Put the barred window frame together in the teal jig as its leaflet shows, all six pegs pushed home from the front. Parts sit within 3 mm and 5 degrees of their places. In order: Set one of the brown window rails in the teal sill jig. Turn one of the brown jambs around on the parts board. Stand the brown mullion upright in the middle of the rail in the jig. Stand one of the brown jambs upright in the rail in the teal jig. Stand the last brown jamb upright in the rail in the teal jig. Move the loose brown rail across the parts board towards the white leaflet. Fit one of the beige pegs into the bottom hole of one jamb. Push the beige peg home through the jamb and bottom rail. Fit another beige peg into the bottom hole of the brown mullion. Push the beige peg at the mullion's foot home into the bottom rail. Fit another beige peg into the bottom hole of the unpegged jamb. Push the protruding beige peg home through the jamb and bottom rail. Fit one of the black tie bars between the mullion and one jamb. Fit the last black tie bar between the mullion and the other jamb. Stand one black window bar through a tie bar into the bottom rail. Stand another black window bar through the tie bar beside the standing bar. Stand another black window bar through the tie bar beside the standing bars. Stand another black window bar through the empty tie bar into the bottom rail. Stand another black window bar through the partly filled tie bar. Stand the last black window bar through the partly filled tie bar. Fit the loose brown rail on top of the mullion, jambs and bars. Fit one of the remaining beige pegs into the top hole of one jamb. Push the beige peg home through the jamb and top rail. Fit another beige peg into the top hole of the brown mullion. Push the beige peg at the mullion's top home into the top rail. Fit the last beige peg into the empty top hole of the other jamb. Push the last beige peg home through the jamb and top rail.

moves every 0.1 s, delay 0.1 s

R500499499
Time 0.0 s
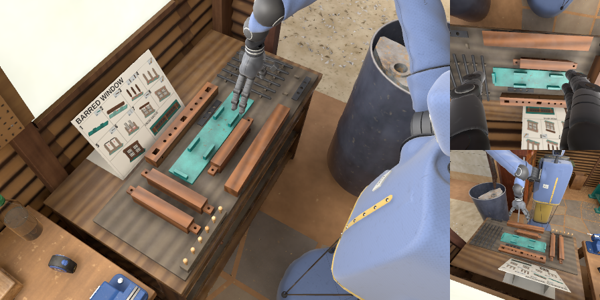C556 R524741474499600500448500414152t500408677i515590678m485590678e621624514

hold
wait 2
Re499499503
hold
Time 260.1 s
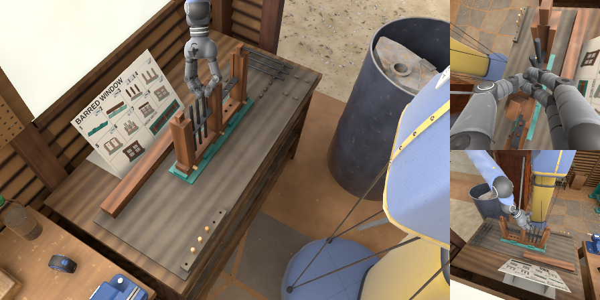C556 R484729463506584446408525529000t500490676i515513679m485500674e580619535

Rt500499500i500501500m500501500
Rt500498500i500502500m500502500
Rt500498500i500503500m500504500
R501499499t500497499i500503499m500505500
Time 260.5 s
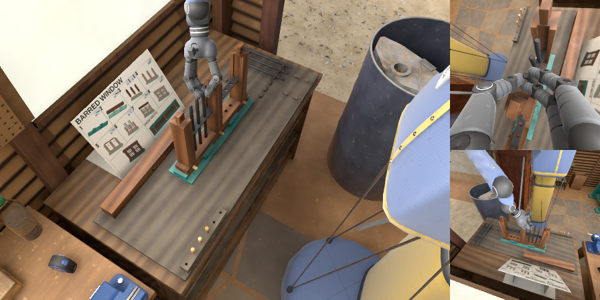C556 R484729463506584446408525529000t500487676i515515679m485502674e580619535

Rt500494500i500504499m500511502
Ri500502499m500511503
Rm500509504
Ri500499500m500506502
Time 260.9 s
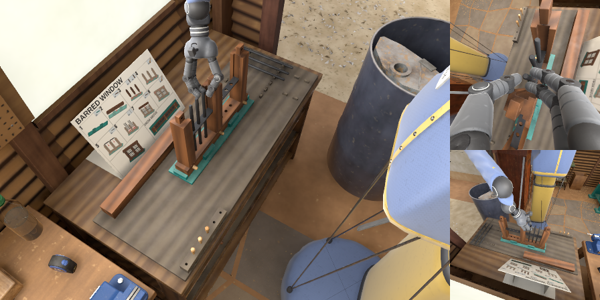C556 R484729463506584446408525529012t500481676i515519678m485513676e580619535

R501497498
R500488498
R502477499500500501500
R509466503501499505500e519482511
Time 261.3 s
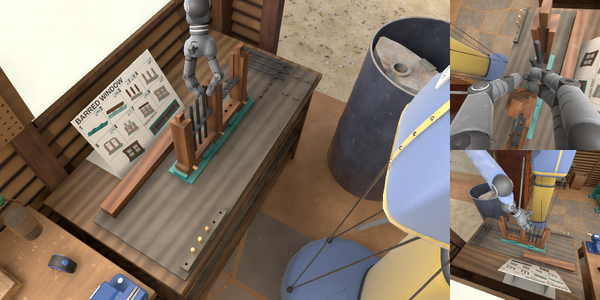C556 R484726463505584446408524529014t500481676i515518678m485517678e580618535

R518463509502499510500e538480520
R528472515503498515500m500501501e555483525
R535486519503497519500e568493527
R536494521504497520500
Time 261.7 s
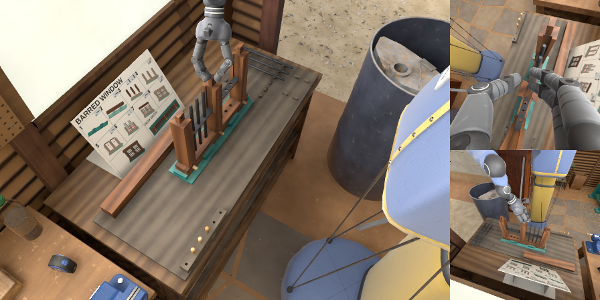C556 R492714468491586449404507527015t500481676i515518678m485518678e597610543

R538502523506497520500
R538506524508496520500
R541512525509496519500
R544518527511496520500e581510505
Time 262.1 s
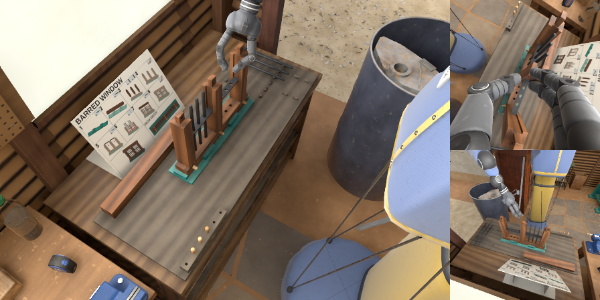C556 R508715479468585457406475521015t500481676i515518678m485518678e629612552

R545523529513495519500e579510500
R544527530514495518500e574511495
R543532530515496517500e570509492
R541534529515497515500e561506490
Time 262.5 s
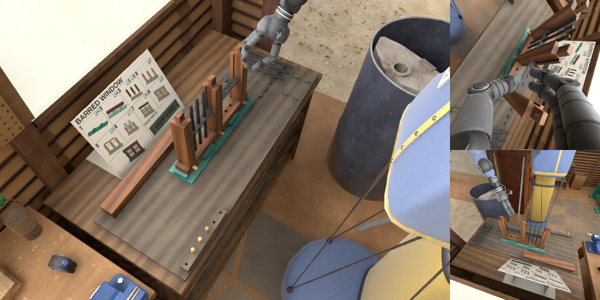C556 R527726493447580471416447506015t500481676i515518678m485518678e663616553

R540536528516497514500
R540537528517497512500
R540537528519497511500
R539538528520497510500
